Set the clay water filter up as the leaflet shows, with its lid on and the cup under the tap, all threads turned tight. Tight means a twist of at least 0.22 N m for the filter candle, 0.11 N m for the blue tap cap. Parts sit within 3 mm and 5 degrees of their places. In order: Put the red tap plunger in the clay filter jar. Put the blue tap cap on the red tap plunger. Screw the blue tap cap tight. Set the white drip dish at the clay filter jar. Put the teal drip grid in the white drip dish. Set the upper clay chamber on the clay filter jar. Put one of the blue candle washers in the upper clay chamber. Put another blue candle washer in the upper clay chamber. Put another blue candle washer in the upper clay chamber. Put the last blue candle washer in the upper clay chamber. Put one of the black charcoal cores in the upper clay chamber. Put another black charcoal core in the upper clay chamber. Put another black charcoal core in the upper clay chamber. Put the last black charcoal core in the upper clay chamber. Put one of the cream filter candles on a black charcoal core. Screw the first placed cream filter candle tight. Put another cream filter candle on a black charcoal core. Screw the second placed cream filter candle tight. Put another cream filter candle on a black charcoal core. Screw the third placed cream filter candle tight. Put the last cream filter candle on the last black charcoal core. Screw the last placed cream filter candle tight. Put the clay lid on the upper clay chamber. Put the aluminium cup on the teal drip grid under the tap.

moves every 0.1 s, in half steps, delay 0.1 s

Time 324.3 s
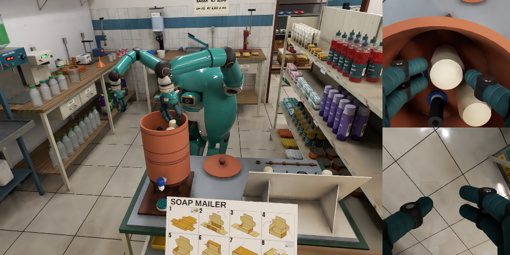C528 R372672645500600500579500439028t500477645i512522646m488522647e399595712 L476626504509599507578498438040t500529646i512472647m488472647e535566537

L502510500491396493500e500498500
L502508500491402493500
L500502502493440495500
L500502500498480498500
hold
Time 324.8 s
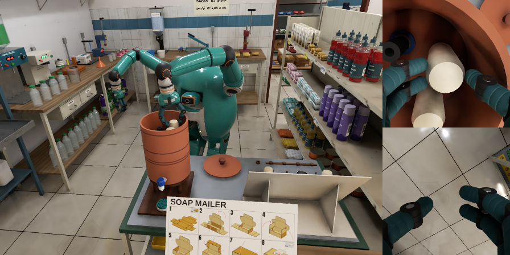C528 R372672645500600500579500439028t500477645i512522646m488522647e399595712 L476628504509599507598490519040t500529646i512472647m488472647e535565538

hold
L500500500t500495500i500505500m500504500
Lt500494500m500510500
Lt500499500i500501500m500505500
Lt500497499i500503499m500501499
Lt500493497i500505498m500503498
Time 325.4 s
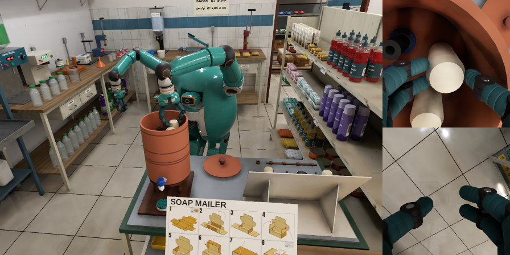C528 R372672645500600500579500439028t500477645i512522646m488522647e399595712 L476628504509599508597490520037t500528646i512474647m488474647e535565538

Lt500492497
L500500500500506500500t500493498m500504499
L500500500504544504500i500506499m500505499
L500500500509584507500t500493499
L500500500509600509500
L500500500509606509500
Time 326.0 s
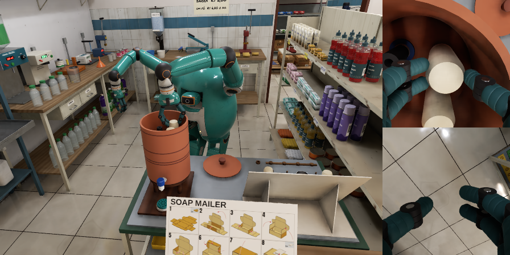C528 R372672645500600500579500439028t500477645i512522646m488522647e399595712 L476628504509599508599492488036t500527645i512474647m488474646e536567536

L500500500509606509500t500492498m500506499
L498500500509604509500i500507498
L498502502509604507500t500491498m500507498e501512490
L498502502509604507500m500507498
L498502502511606509500
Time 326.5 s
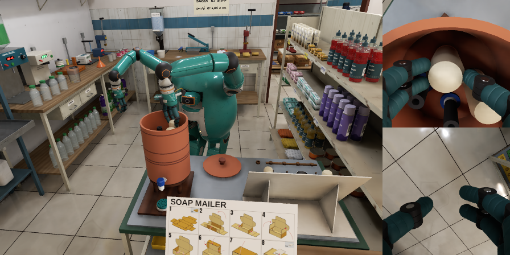C528 R372672645500600500579500439028t500477645i512522646m488522647e399595712 L476628504509599507543503410034t500526645i512475647m488474647e538571532

L498504502511604509500
L500504502511606507500
L500504504511606507500e501512492
L500504504511604507500
L500504504511604507500
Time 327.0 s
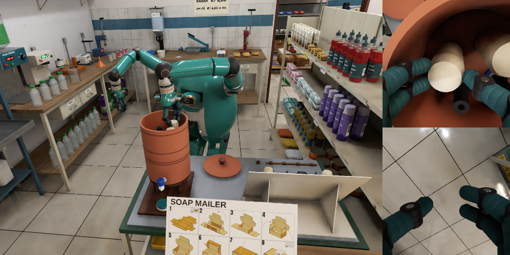C528 R372673645500600500579500439028t500477645i512522646m488522647e399595712 L476628504509599507446511416033t500526645i512476646m488475646e539575529

L500504504511606507500
L502506504511606507500
L502506504511606507500
L502504502511604507500e501512494
L502504502511606507500
